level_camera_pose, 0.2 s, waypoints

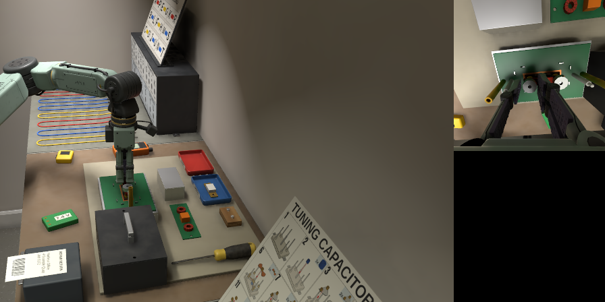R -229 656 1126, -1 100 0, 21 0 -98, 31. Base. Camera 750, 3 45 89, 100 -7 0
R443664532499600500521500402031 B500500500

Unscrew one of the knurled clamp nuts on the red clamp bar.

R443664531499600500477500403031
